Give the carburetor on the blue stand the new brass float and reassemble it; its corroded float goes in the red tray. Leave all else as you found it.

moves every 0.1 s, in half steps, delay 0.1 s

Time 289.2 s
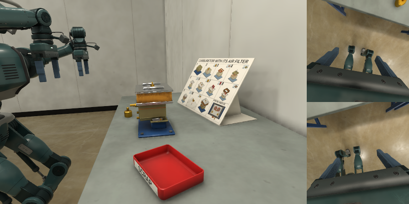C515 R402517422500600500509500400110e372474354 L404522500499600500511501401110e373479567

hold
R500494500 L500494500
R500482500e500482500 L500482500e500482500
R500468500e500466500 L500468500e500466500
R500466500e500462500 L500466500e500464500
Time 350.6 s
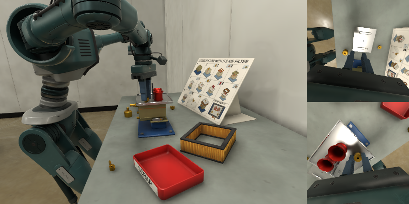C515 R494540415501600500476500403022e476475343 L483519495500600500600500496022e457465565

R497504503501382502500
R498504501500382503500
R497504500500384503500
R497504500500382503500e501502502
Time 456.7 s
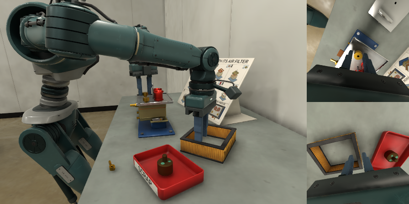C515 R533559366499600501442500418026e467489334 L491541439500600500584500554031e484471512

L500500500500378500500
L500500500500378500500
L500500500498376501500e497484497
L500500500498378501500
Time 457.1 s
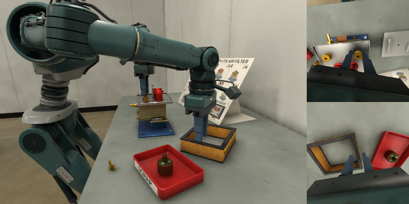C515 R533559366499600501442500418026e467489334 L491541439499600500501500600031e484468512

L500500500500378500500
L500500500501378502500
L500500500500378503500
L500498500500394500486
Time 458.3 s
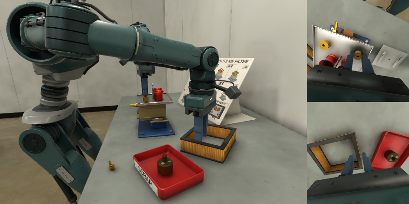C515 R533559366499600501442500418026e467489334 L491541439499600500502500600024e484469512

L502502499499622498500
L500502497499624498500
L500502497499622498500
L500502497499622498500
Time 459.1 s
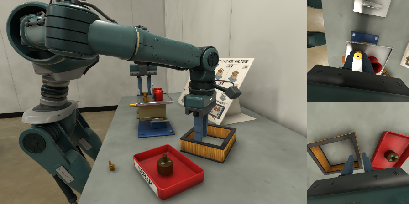C515 R533559366499600501442500418026e467489334 L491541440500600501600501490024e485472513

L500500497499622498500e500500500
L499500496499622498500
L497500497499622498500
L497500497499622498500
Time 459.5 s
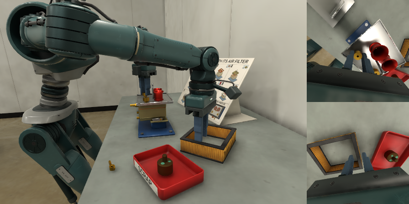C515 R533559366499600501442500418026e467489334 L491541440500600501556501417024e485473513

L497500497499622498500
L499500498499622498500
L499500498500622500500
L499500498500624500500
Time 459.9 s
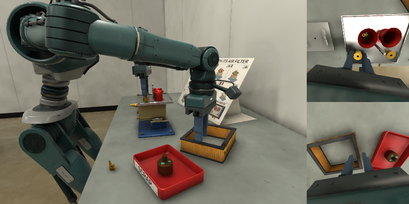C515 R533559366499600501442500418026e467489334 L491541439501600500462500408024e485475513

L499500498500622500500
L499500498500614500500
L499500498500572500500
L499500498500530500500
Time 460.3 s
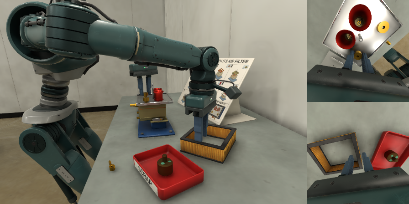C515 R533559366499600501442500418026e467489334 L491541439500600500409500459024e485476514

hold
hold
L499500498500500500510
L499500498500492500507
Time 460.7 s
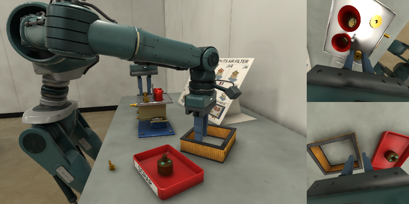C515 R533559366499600501442500418026e467489334 L491541439500600499404500471024e485476514

L500500500500452500500e499488498
L501500502500408500500
L501500502500386500500
L500500500500382500500
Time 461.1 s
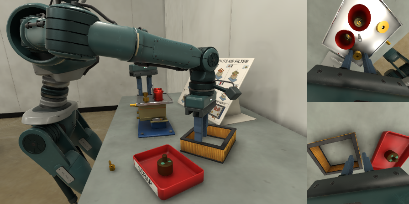C515 R533559366499600501442500418026e467489334 L491541439500600500418500442031e485475513

L500500500498384501500
L500500500498384501500
L500500500500382500500
L500502500500382500500
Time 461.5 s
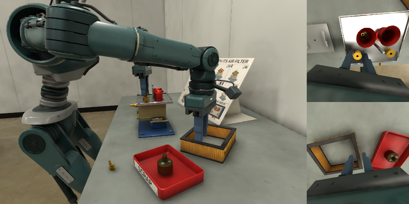C515 R533559366499600501442500418026e467489334 L491541439501600500489500401031e485474513

L500500500498384501500
L500500500498384501500
L500500500500382500500
L500500500501382502500
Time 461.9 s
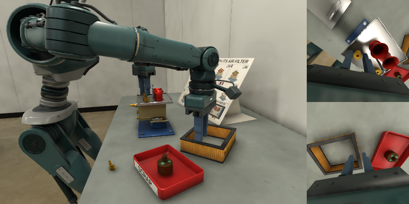C515 R533559366499600501442500418026e467489334 L491541439501600500567500426031e485473513

L500500500498382501500
L501500502498382501500
L500500503500382500500
L500500500501380502500
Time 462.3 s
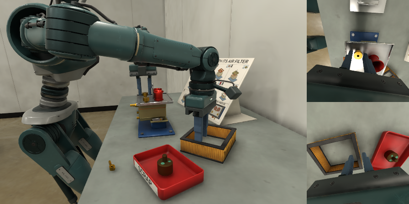C515 R533559366499600501442500418026e467489334 L491541439500600500600500501031e485472513

L499500498500382500500e499484496
L500500500500384500500
L500500500500382500500
L500500500498384501500
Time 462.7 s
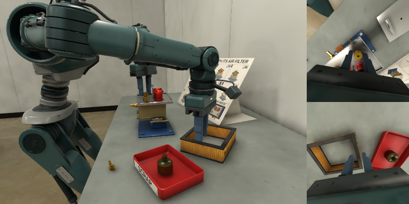C515 R533559366500600501442500418026e467489334 L491541439500600501564500577031e484470512

L500500500498384501500
L500500500500396500486
L500500500500472500500
L500500500500558500500
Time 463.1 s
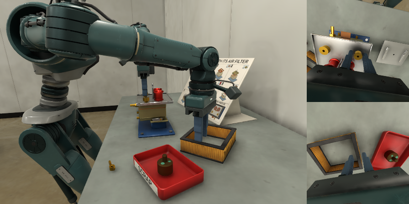C515 R533559366499600501442500418026e467489334 L491541439499600500489500599030e484468512

L502500499500604500500
L502500499500612500500
L500500497500614500500
L500500497499614498490
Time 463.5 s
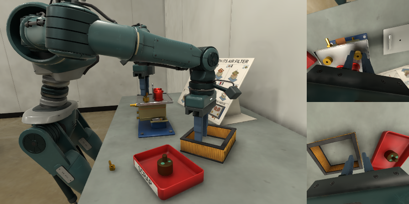C515 R533559366499600501442500418026e467489334 L491541440499600500544500590024e484470512

L500500497499614498500
L500500497499614498500e500500500
L500500497499612498500
L500500497499612498500
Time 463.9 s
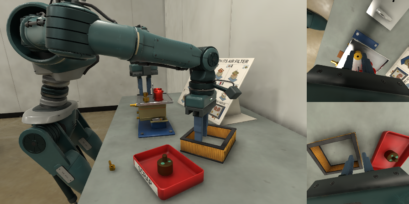C515 R533559366499600501442500418026e467489334 L491541440499600501596500529024e485471512

L500500497499612498500
L500500497499612498500
L500500497499614498500
L500500497499610498500
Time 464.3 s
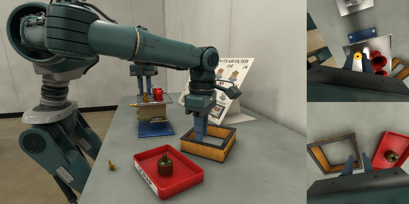C515 R533559366499600501442500418026e467489334 L491542440500600501582501443023e485473513

L497500497499592498500
L499500498499572498500
L499500498499560498500
L499500498499556498500
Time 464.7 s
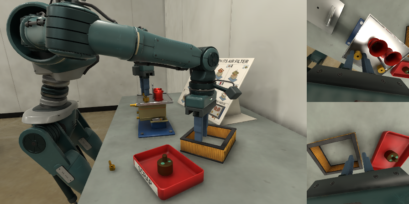C515 R533559366499600501442500418026e467489334 L491542440500600500534500406023e485474513

L499500498499556498500
L499500498500556500500
L499500498500556500500
L500500497500556500500
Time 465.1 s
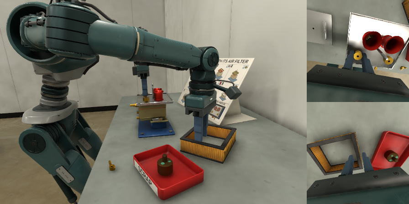C515 R533559366499600501442500418026e467489334 L491542439501600500500500400023e485475513

L500500497500556500500
L500500497499556498500
L500500497499558498500
L500500497500556500500
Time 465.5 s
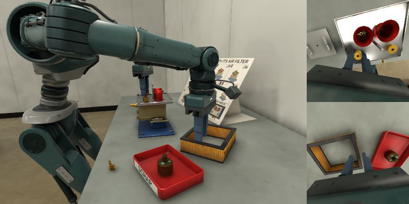C515 R533559366499600501442500418026e467489334 L491542440501600500461500408022e485475513

L500500500500500500500
hold
hold
hold
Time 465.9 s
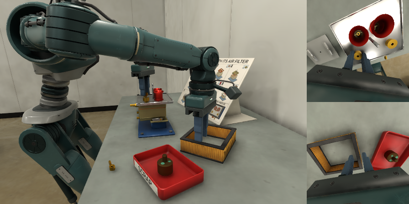C515 R533559366499600501442500418026e467489334 L491542439501600500451500413022e485475514

hold
R500502500 L500500500500498500510
R500516500 L500498500500498500509
R500532500500502497500
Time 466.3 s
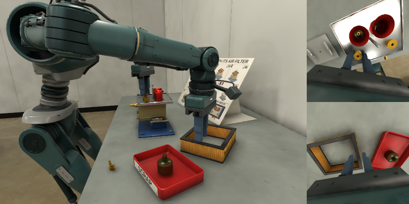C515 R533559366500600501442500418026e467489334 L491542439501600500451500413031e485475514

R500540500
R500538500500500500483
R500526500
R500512500 L500496500
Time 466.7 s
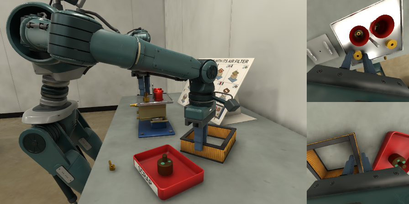C515 R533567366500600501442500419018e467492335 L491541439501600500452500412031e485475514

L500480500
R500502500500500500497 L500462503500500500497
L500454518500498500500
R500502500500500500497 L500460538500496500500
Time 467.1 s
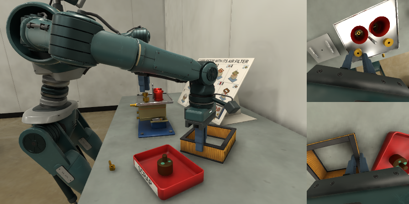C515 R533567366500600501442501419012e468492335 L491536440501600500452500412028e485473514

R500502500500500500497 L504490564500484500500
R500500500500500500497 L503522583501474502500
R500482500 L502542594500472503500
R498458504 L503546598500474503500
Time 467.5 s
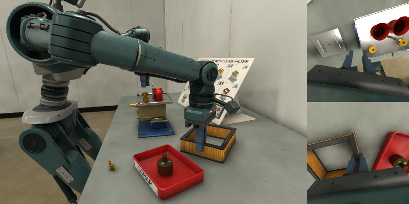C515 R533567366500600501442500419012e468492335 L491536454501600500464500407028e482472526

R493432511499492498500 L500546598500474500500
R485416520500484500500 L500548598500474500500
R479404528500476500500 L502548597501474502500e455514581
R475398536500472500500 L503548598501474502500
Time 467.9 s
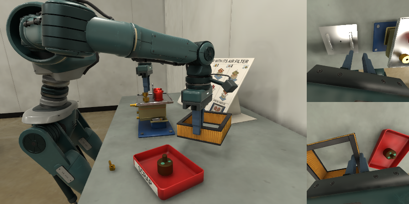C515 R531553369500600500448500415012e466488333 L491546475500600500482500402028e475477545

R470398540500470500500 L503548598500476500500
R467406542501470502500 L502548597500476500500
R462410552501470502500 L504546593501474502500
R455418562500472500500 L503546586501474502500
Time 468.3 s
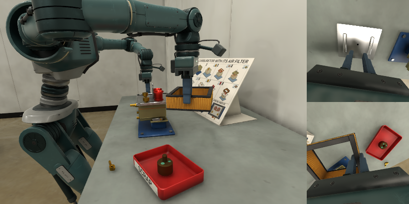C515 R524532377500600501468501405012e465481332 L492556496500600500500500400028e464481560

R449430570500472500500 L503542557500484500500
R444442574500470500500 L500536528
R441462579501470502500 L500522510
R436484583501470502500e525488524 L501512504
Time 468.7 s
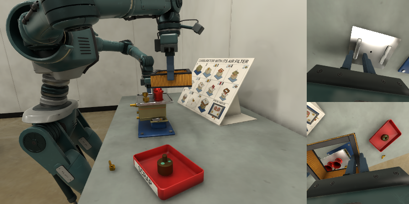C515 R512518395500600500491500400012e469476335 L492564506499600500510500400028e456485567

R439506581501472502500e526494525 Le503500497
R449524567501478502500e523504522 L500502500
R470548542501488502500e516516513
R488564517e505522503
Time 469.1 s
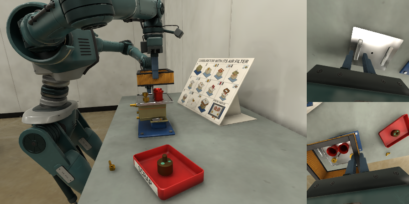C515 R502520408500600500507500400012e473475339 L492565506499600500510500400028e456485567

R497560503e500522500
R500544500 L500500500
R500526500
R500516500
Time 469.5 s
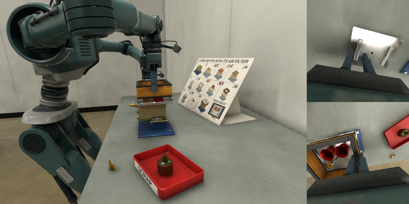C515 R501532409500600500507500400012e474479340 L492565506499600500510500400028e456485567

R500508500
R500504500
hold
hold
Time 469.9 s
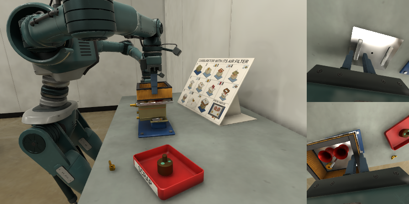C515 R501533409500600500507500400012e474480339 L492565506499600500510500400028e456485567

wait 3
R500502500
R497506500
R497508500501498502500
R500510500
R500510500
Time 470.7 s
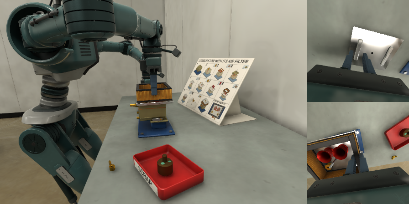C515 R501535409499600500508500400012e473481339 L492565506499600500510500400028e456485567

R500508500
R498508501
R498498501
R497496500
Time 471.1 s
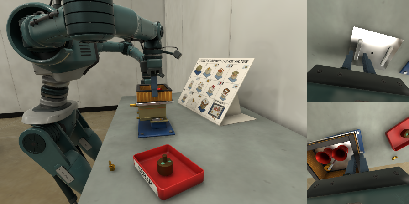C515 R502536409499600501508501400012e473482339 L492565506499600500510500400028e456485567

hold
hold
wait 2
R500494500
R500488500
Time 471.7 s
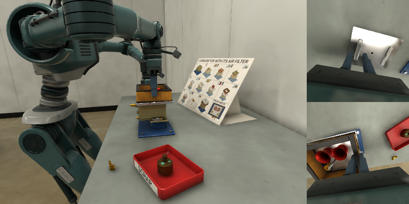C515 R501535409499600501508501400012e473481339 L492565506499600500510500400028e456485567

R500488500
R500492500
R500496500
hold
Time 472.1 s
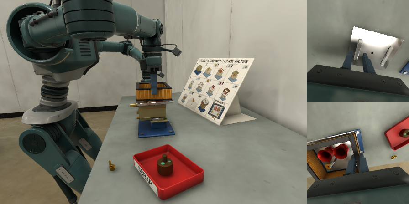C515 R501533409499600501508501400012e473481339 L492565506499600500510500400028e456485567

R500498500
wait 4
R500500500500500497500
R501502502502502493500
R501506502501502492500
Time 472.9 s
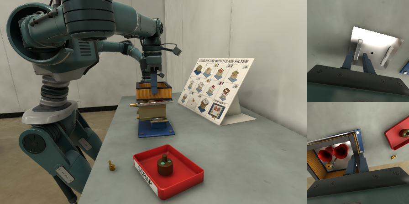C515 R501533409500600501508501400012e473480339 L492565506499600500510500400028e456485567

R501508502
R501508502
R500508500
R500508500
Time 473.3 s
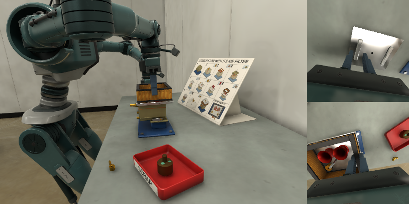C515 R502535409503600501507500400012e473481339 L492565506499600500510500400028e456485567

R500508500
R500506500
R500504500
hold
